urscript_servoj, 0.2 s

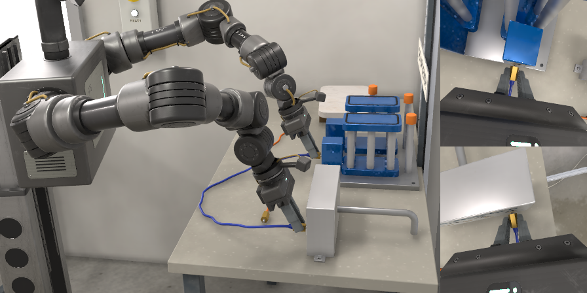R joints 113 33 -125 106 -60 -13 -8, 604 -285 60, 43 -9 -90, -21 -98 0, 17. L joints 106 10 -119 79 -53 -2 -31, 684 94 61, 42 -10 -90, -22 -98 0, 17. Torso joints 640. Base. Camera 493 -1485 771, -4 92 -40, 100 2 -6
servoj([1.9682, 0.5724, -2.1885, 1.8561, -1.0463, -0.2335, -0.1342]) # right
rq_move(216) # right
servoj([1.8423, 0.1767, -2.0732, 1.3820, -0.9311, -0.0324, -0.5464]) # left
rq_move(216) # left
set_torso([0.640])
set_base([0.000, 0.000, 0.0000])

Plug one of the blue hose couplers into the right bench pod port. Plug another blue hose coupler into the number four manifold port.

servoj([1.9566, 0.5677, -2.1898, 1.8153, -1.0309, -0.2457, -0.1613]) # right
rq_move(255) # right
servoj([1.8303, 0.1606, -2.0789, 1.3297, -0.9105, -0.0310, -0.5710]) # left
rq_move(255) # left
